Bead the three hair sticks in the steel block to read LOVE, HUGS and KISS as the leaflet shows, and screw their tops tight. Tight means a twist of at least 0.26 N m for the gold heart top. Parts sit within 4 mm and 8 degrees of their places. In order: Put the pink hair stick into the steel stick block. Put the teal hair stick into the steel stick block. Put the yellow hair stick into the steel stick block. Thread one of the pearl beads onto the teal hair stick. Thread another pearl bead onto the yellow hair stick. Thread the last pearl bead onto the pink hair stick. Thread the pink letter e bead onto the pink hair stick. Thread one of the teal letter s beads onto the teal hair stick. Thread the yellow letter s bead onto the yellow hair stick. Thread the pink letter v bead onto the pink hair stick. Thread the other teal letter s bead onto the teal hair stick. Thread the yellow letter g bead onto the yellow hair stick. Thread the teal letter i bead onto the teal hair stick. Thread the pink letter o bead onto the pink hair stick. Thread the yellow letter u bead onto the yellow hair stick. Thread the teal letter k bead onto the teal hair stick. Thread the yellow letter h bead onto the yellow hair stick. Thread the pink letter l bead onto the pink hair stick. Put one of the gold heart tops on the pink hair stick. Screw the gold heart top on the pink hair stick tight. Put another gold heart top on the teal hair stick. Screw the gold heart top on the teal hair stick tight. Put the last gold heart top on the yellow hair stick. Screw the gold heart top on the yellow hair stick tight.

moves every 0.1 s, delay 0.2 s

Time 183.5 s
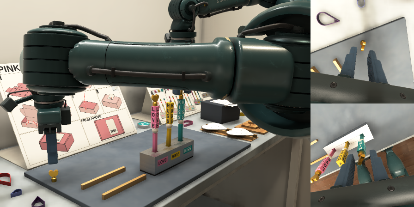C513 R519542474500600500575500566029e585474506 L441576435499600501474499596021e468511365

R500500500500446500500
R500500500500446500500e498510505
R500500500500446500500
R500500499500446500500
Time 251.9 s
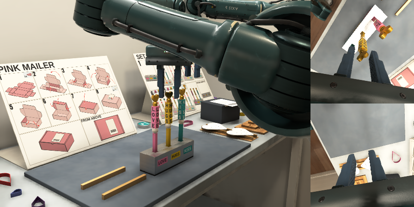C513 R531537518500600500426500567025e605491522 L509544464500600499401500515028e479490395

L500500500500446500500
L500500500500446500500
L499500500499446500500e505488499
L500500500499446500500
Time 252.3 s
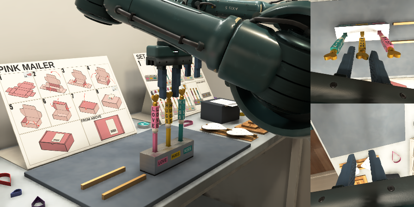C513 R531537518500600500426500567025e605491522 L509544464499600500422499437028e481486394

L500499500500446500500
L500500500500448500495
L500500500500459500500e505489499
L500500500500471501472
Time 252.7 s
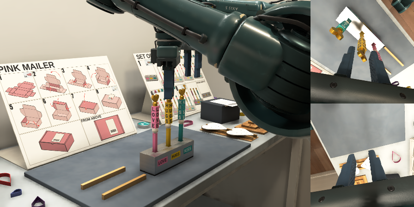C513 R531537518500600500426500567025e605491522 L509544464500600499494499400028e483482394

L500500500500482500500
L500500500500491500500
hold
hold
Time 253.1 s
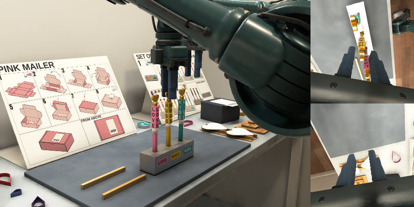C513 R531537518500600500426500567025e605491522 L509544464500600500541500409023e484478394

hold
hold
hold
hold
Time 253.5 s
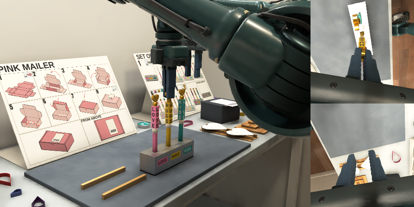C513 R531537518500600500426500567025e605491522 L509544464499600500544500410005e484478394

hold
L500501500500523500500
L500501500500546499500
L500500500500553499500e495510500
L500500500500554499500
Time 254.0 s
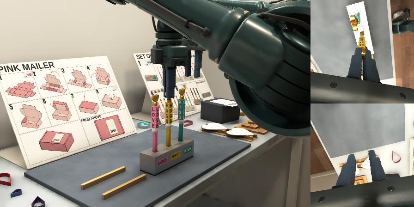C513 R531537518500600500426500567025e605491522 L509544464499600499530500405005e484479394

L500500500501555499500
L500500500501555499500e495511500
L500500500500554499500
L501500500500554500500
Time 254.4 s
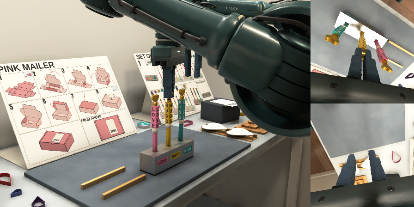C513 R531537518500600500426500567025e605491522 L509544464499600499451499413005e481485394

L501500500500554499500e497509501
L500500499500554499500
L500500499500555499500e497508501
L500500500500555499500
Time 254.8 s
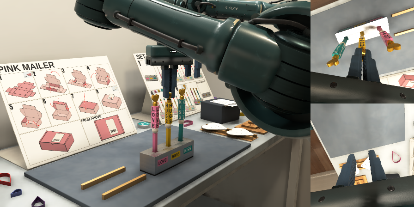C513 R531537518500600500426500567025e605491521 L509544464499600499403499477005e480489395

L500500500500555499500
L500500500500553500500e499506501
L500500500500545500500
L499500500500534499500
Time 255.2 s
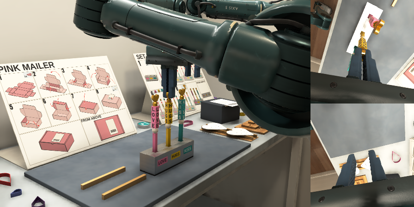C513 R531537518500600500426500567025e605491522 L509544464500600499417500556005e479493395

L499500499500520499500
hold
hold
L499500500500490500500
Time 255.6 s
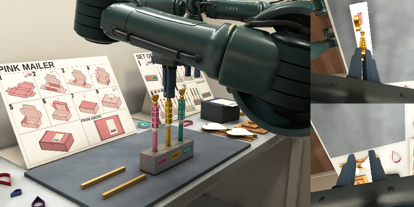C513 R531537518500600500426500567025e605491522 L509544464499600499455500589005e478495396

L499500500500479500500
L499500500500476500500
L500501499500478500500e501494499
L500501499499485500500
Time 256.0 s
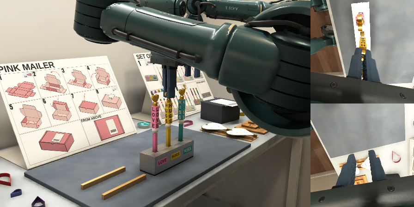C513 R531537518500600500426500567025e605491522 L509544464499600500443500582005e478494396

L500500500499492500520
hold
hold
hold
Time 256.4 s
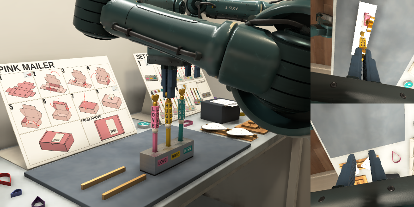C513 R531537518500600500426500567025e605491522 L509544464500600500425500566006e479493395

hold
hold
hold
hold
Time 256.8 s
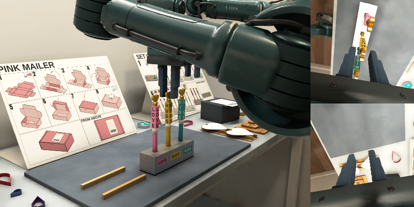C513 R531537518500600500426500567025e605491522 L509544464500600499425500566025e479493395

L499490494
L497478487500500500540
L494473478501500500540
L491472470501500500540
L490472466500500500534
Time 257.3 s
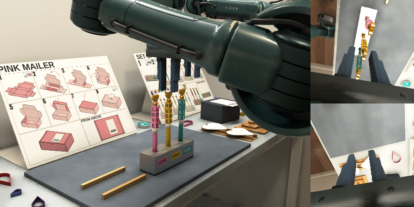C513 R531537518500600500426500567025e605491522 L508538460499600500425500566032e478491393

L491474467e495488469
L492477470
L493480474
L496488485
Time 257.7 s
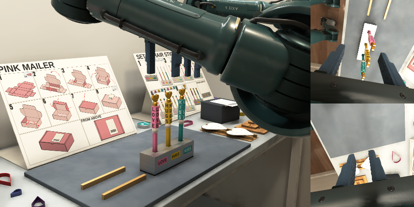C513 R531537518500600500426500567025e605491522 L504526445499600500425499566068e475486379

hold
L500500500500500501500
hold
hold
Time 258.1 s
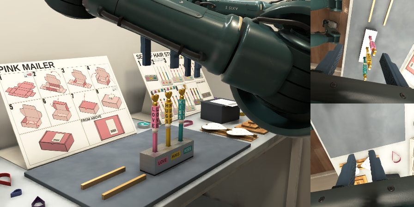C513 R531537518500600500426500567025e605491522 L503521440499600500425499566070e474484373

hold
hold
hold
hold
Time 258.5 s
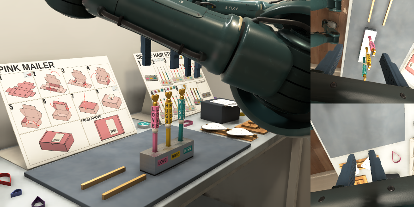C513 R531537518500600500426500567025e605491522 L503521440499600500424499566070e474484373

hold
hold
hold
hold
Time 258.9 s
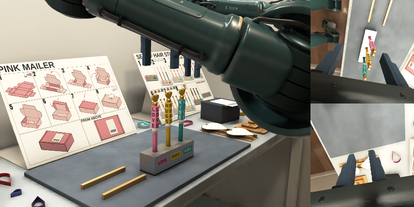C513 R531537518500600500426500567025e605491522 L503521440499600500424499566070e474484373

done
